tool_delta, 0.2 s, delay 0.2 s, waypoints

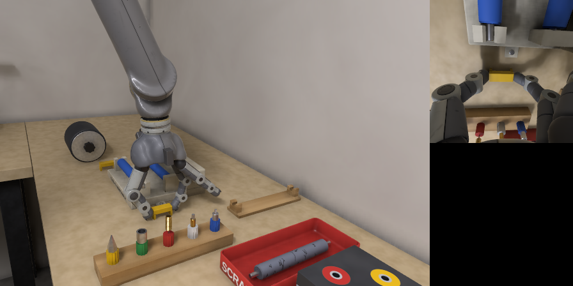R -103 346 628, 6 100 4, 84 -7 53, 42, tips 0 -34 176, 30 123 158, 0 32 178, -30 125 157. Base. Camera 1175, 1 30 96, 100 -5 0

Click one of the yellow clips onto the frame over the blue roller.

R500500500500500501483t500514496i500499500m500478492r500498502 B500500500
